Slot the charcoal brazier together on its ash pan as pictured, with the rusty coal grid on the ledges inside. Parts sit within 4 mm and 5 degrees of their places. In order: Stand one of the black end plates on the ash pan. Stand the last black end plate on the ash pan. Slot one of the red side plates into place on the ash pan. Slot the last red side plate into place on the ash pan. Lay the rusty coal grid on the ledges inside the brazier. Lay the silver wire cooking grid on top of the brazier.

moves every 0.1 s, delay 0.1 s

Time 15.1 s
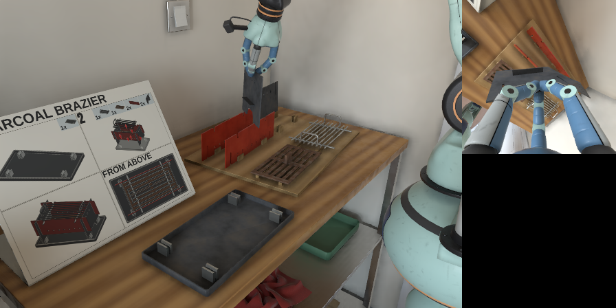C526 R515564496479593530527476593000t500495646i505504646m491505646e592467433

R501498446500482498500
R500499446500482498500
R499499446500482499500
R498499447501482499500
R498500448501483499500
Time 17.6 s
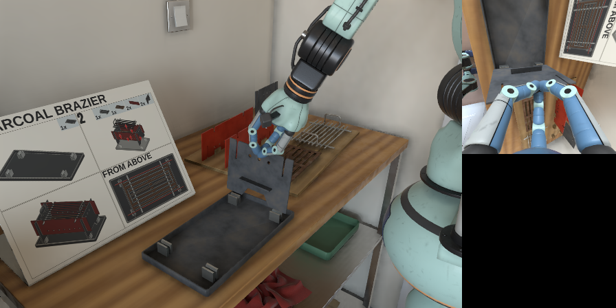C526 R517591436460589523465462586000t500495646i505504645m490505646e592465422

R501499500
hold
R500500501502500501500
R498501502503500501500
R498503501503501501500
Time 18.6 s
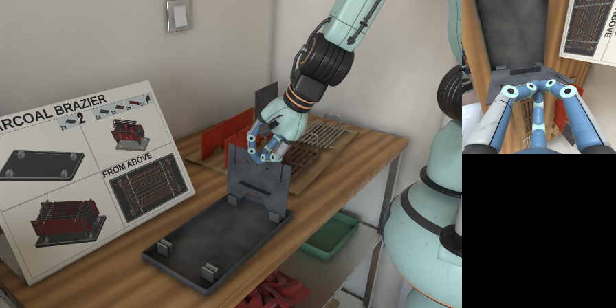C526 R516595437459587527467458585000t500495646i505504645m490505646e587467422

R502504500499500499500
R499504501498500497500
R497503503497500497500
R496503503497500497500
R496502503498500497500
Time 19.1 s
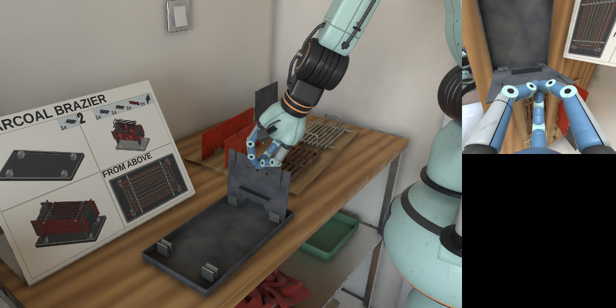C526 R516598437462589524465462586000t500495646i505504645m490505646e584468422

R496502503499500498500
R497501501499500499500
R499500500
hold
hold
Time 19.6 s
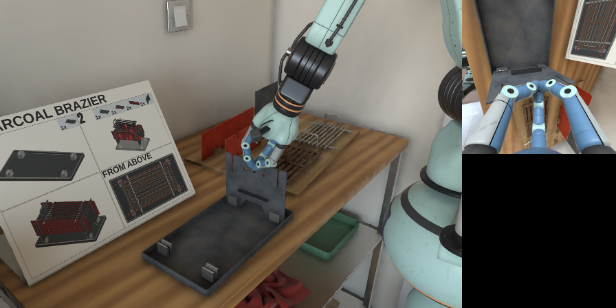C526 R514600438465591522464465587000t500495646i505504645m490505646e581469423

R500500500t500520486i476485479m526486480
R501499500t500504494i491494491m512494491
Rt500487499i510505499m494504499
Rt500485500i517509501m488508501
R500499500t500483502m487510502
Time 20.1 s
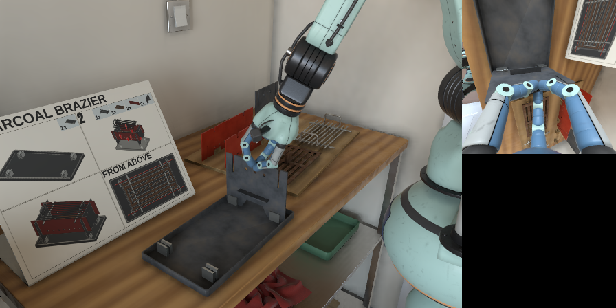C526 R514599438465591522464465587006t500489644i508504644m488505644e581469423

Rt500488502i511507503m490507502
Rt500494501m496503501
hold
R500499500m501499500
R500493500
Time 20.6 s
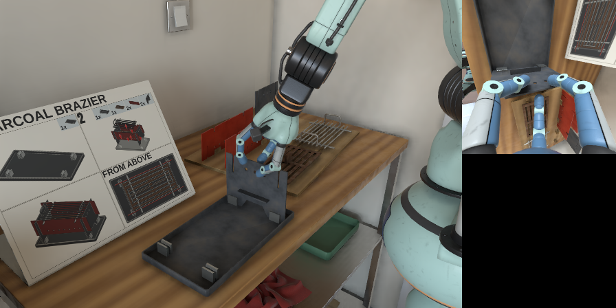C526 R514599438465591522464465587035t500475647i522513647m477513647e582468423

R500485501
R500481502500499499500
R500482505500498497500
R502487515502495496500
R504491526503492495500
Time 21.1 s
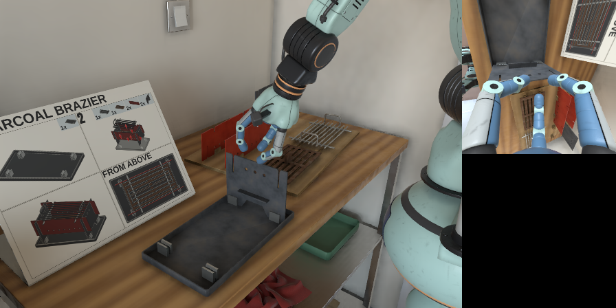C526 R514591440467592521461466586035t500475647i522513647m478513647e588466423

R506494538505489494500
R508496547506486494500t500495500i505503500m495503500
R509497551507484495500t500483500i515509500m485509500
R509497551508484495500
R509497551508484495500
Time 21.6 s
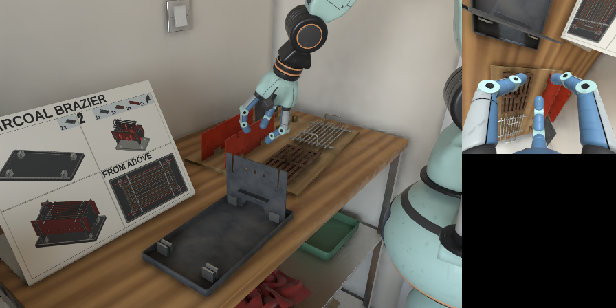C526 R519589463471593523439464570053t500465647i530517647m470517647e591466428

R509498552507485495500
R509498552507485495500
R509498553508484495500
R509499552508485494500
R509499552508485494500
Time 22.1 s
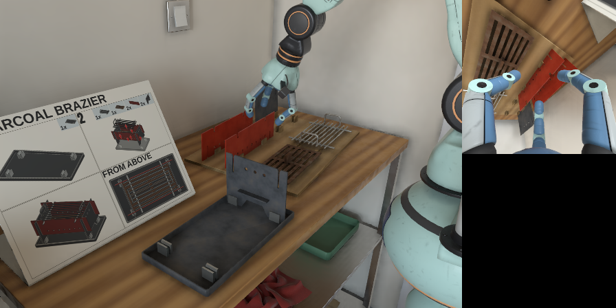C526 R524588491472592526418463544069t500458647i537522647m463521647e589468436

R508498551508485493500
R508498552508485493500
R507499552507485493500
R506499552507485492500
R506499552507485491500
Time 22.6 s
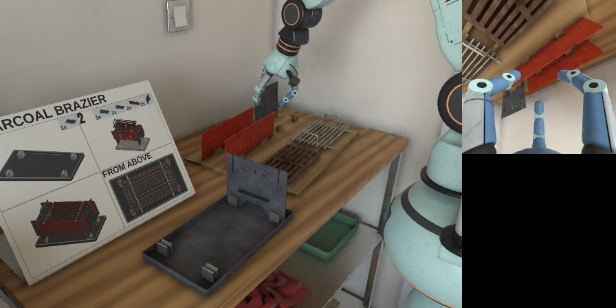C526 R528587519475592529406470515069t500458647i537522647m463521647e586472448

R506499552507486491500
R505499551507486491500
R504500551506486490500
R504500552506486489500
R504500551505487489500
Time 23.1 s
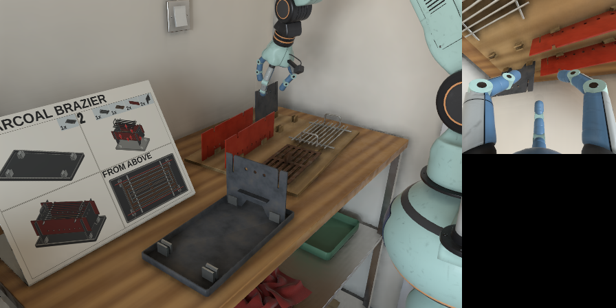C526 R531586547483593533402487485069t500458647i537522647m463521647e582481463

R503500551505487488500
R503501551504487488500
R503501546503488489500
R502501540503490491500
R501501529503493493500
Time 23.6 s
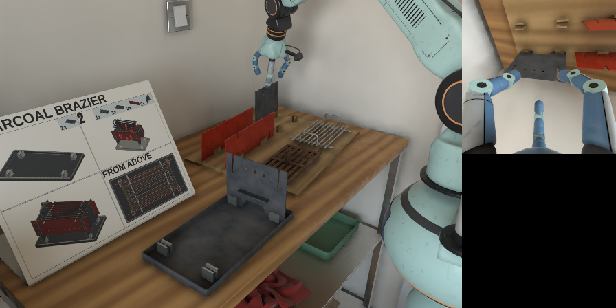C526 R534586574494593536408509461069t500458647i537522647m463521647e577496479

R501500519502495495500
R501500509
hold
R500500500501500500500
R499499500
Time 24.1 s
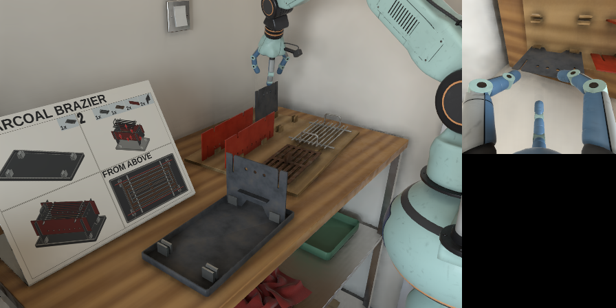C526 R534587581498593538411516456069t500458647i537522647m463521647e575504485

R499501500t500505500i495497500m504497500
R501506500
R502512499t500505500m504497500
R502516499t500505500i495497500m505498500
R501517500t500505500i496497500m505498500
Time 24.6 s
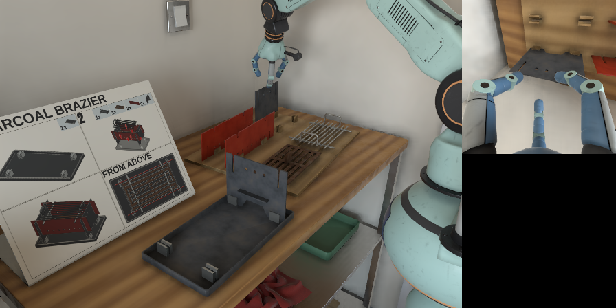C526 R535590581498593538412516456059t500463647i532519647m467519647e575504485

R501518500t500503499i496497499m504498499
R500518500t500510497i488493496m512493496
R500516499t500511500i491495500m509495500
R500512499t500505499i494496498m506497499
R500507500t500512496i484491493m515491494
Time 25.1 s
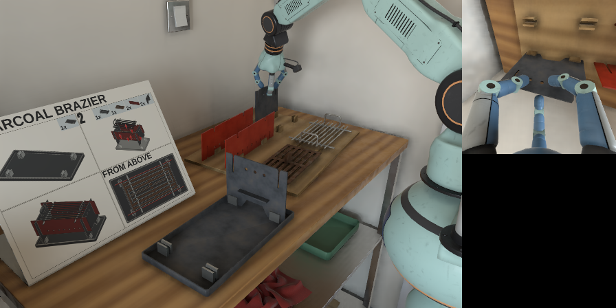C526 R535599581498592538412516456035t500475646i522513646m478513645e574508487

Rt500501501i500500501m501499501
Rt500508498i491495497m509495497
Rt500509497i490494496m510494495
Rt500519491i479488487m521488487
Rt500518491i479488486m521488486
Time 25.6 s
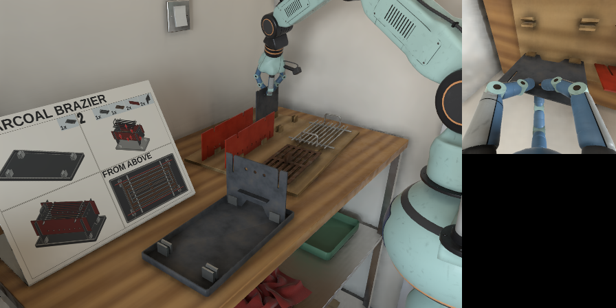C526 R535600581498592538412516456008t500486642i510505641m490506641e574508487

Rt500511495i484493490m516491490
Rt500505498i490498496m511493494
Rt500505498m512493494
Rt500507497i489497494m513492492
Rt500509496i488496493m514491491
Ri487496493m515491490
Rt500510495i486495492m516490489
Rt500511494i484494490m518489488
R500500500t500515492i481492487m521487484
R500495500
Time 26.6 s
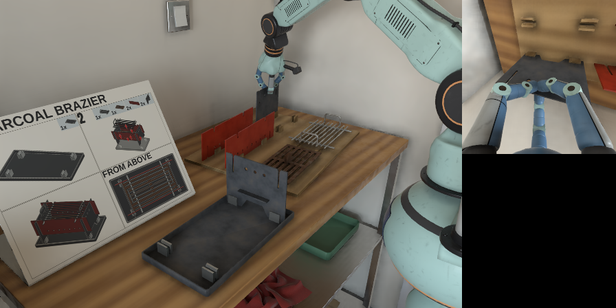C526 R535600581498593538411516456001t500491642i506500640m492505642e574508487

R500489501t500515491i480492486m522487483
R499481501t500516490i479492485m523486483
R499476500
R500476499i479491484m523486482
R500482500t500516490
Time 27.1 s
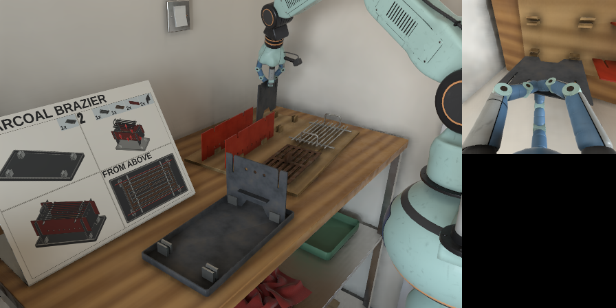C526 R535592581498593538411516456000t500492642i506500641m493505643e575506486

R501490500i478491484
Rm520485482
Rt500517490
hold
R500498498
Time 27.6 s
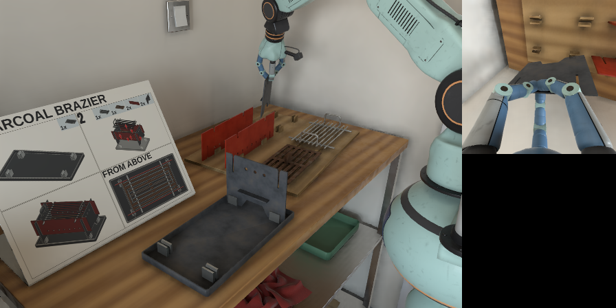C526 R535589581498593538412516456000t500492643i507499642m494506643e576504485

R500495493500502500500m521484482
R501492485500504500500t500517489i477491483
R502487473500506500500
R503482463499508500500
R502479456499510499500
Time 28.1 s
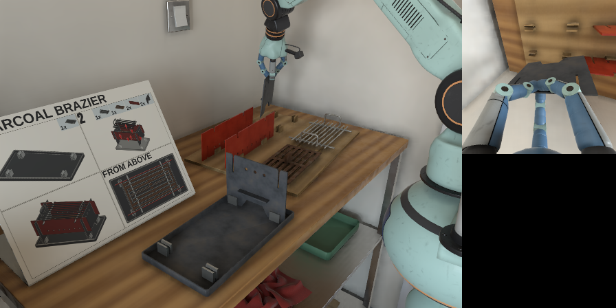C526 R535585573500592538409516462000t500492643i507500642m495506643e576498480

R502478452499512499500
R500479450499513499500
R498480449499513499500
R496482450499513500500
R495482449499514500500
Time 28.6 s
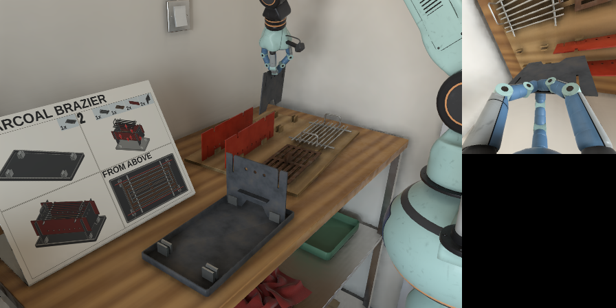C526 R535575547510593536403516484000t500492643i507499642m495506643e578483463

R492484449498515499500
R489487449498515499500
R485490450498515499500
R482492450498516499500
R481493450499517500500
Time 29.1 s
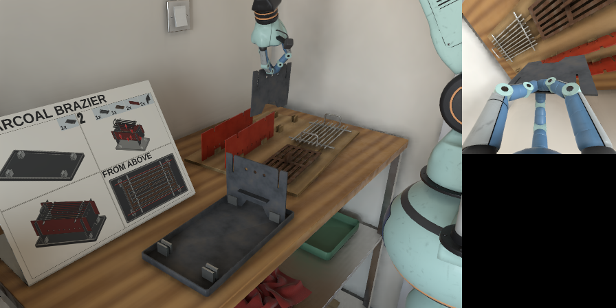C526 R530568519519593531402517511000t500492643i507499642m495506643e578475449

R480494450499517500500
R481495450498516500500
R480495450498516500500
R481495451499517500500
R481495450499517500500
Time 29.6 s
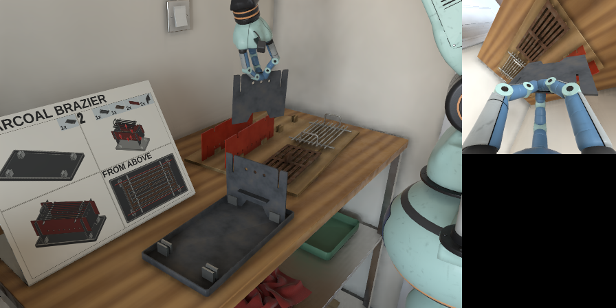C526 R520565492527594522410517540000t500492643i507499642m495506643e574475441

R481495450498516500500
R481495450498516500500
R481496450498517500500
R481496450498517500500
R481496450499516500500
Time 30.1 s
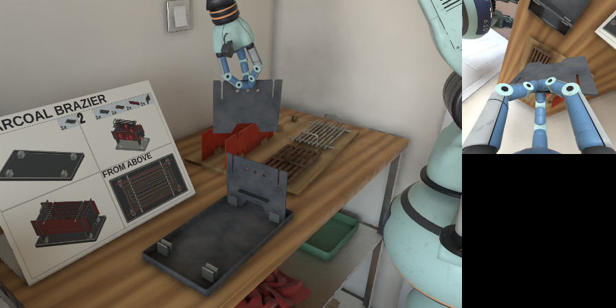C526 R509563465533594511426518565000t500492643i507499642m495506643e568476435

R481496450499516500500
R480497450499516500500
R480498450498516501500
R479499451498515501500
R479499451499515500500
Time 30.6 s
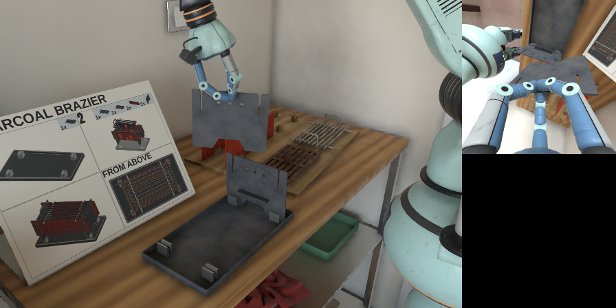C526 R499562438534594500448518584000t500492643i507499642m495506643e561479428

R478500451499515500500
R477500451498515501500
R477501451498515501500
R477502452499514501500
R478502457499513501500
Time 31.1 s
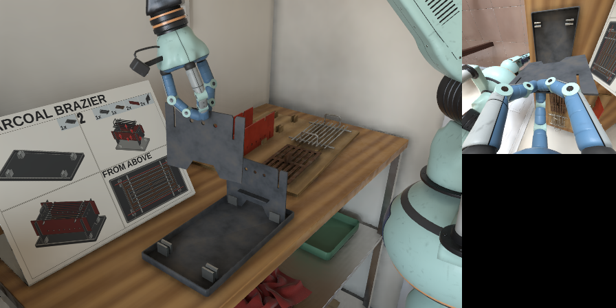C526 R487563411532594490473519594000t500492643i507499642m495506643e553485420

R480502462499511501500
R485501471499508500500
R490500480499506500500
R495500490
hold
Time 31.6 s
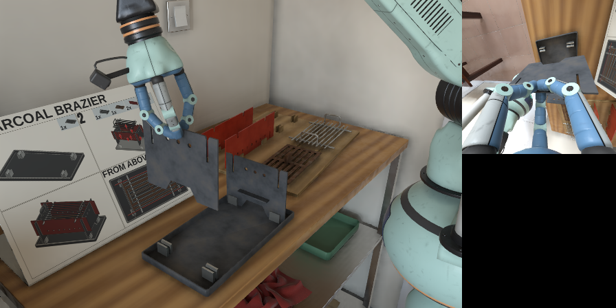C526 R478564395529594485488519597000t500492643i507499642m495506643e545492414

hold
hold
R501507500500500501500
R502517498500501501500
R503529497501501502500
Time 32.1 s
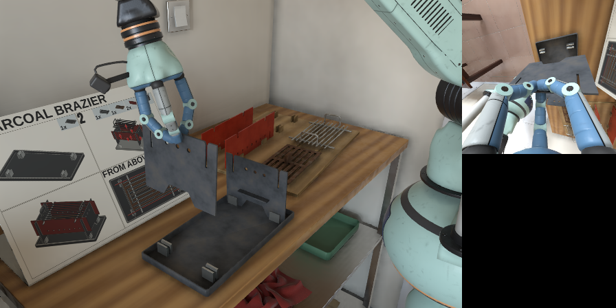C526 R478566394529595485488519597000t500492643i507499642m495506643e545492414

R504538496502502503500
R505541495
R505539495501501502500
R504532496501501502500
R503520498501501502500
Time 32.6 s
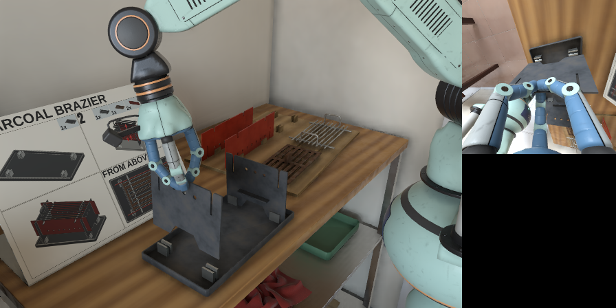C526 R480588392525596486490517598000t500492643i507499642m495506643e544494412

R502509499
hold
hold
hold
hold
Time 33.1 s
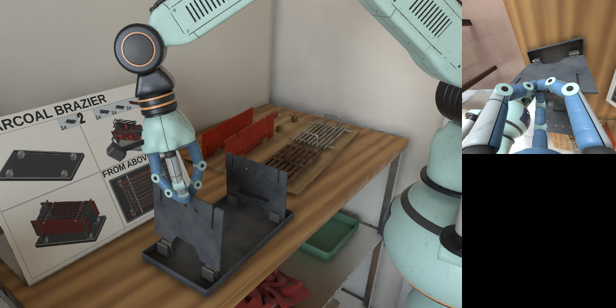C526 R481592392524596487491516598000t500492643i507499642m495506643e544495412

R500501501501501501500
R500504502502501501500
R500507502
R500508501
R501508500
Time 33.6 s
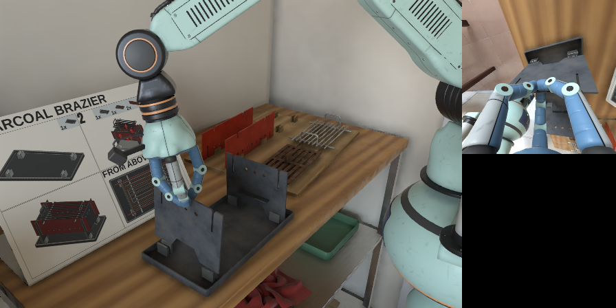C526 R481595392523597488492514599000t500492643i507499642m495506643e543495411

R501506499
R501504499
R501503499
R499503501499500498500
R497503503497500497500
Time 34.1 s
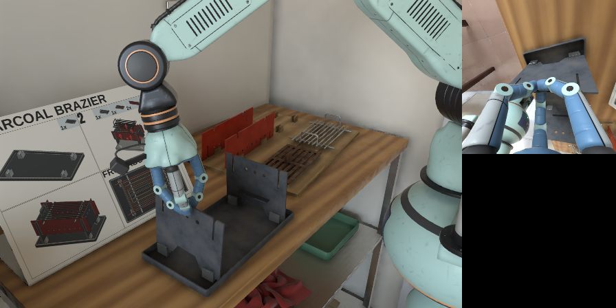C526 R481598392523596488492514599000t500492643i507499642m495506643e542496411

R496503504497500497500
R496502503498500497500
R497502503498500497500
R497503503
hold
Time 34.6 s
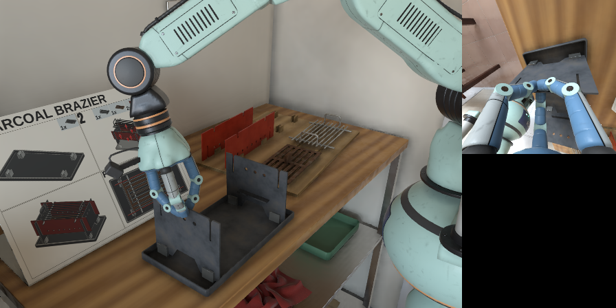C526 R479600393529594483493519598000t500492643i507499642m495506643e538501413

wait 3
Rt500513492i482493488m516487487
Rt500505497i493497496m506495496
Rt500499500i501500500m499500500
Rt500497500i502501500m497501500
Rt500496500i504503500m496502500
Rt500489501i510509502m487505501
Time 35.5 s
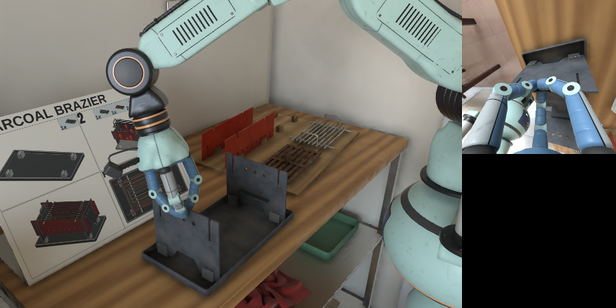C526 R479600394529594483493519598004t500490644i509500642m494508644e538502413

Rt500488502i512511503m483505502
Rt500490502i510509503m488503502
Rt500494502i506506503m494501502
R500498500
R500491500
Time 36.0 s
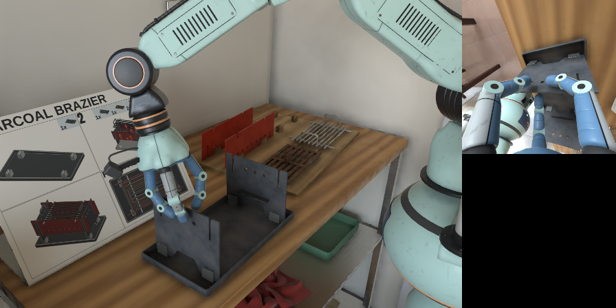C526 R479600394529594483493519598032t500476646i521511646m478513646e538502413

R500484500
R501481502500501501500
R503482507500502503500
R508486519502505506500
R514491531504508508500t500494500i505503500m495503500
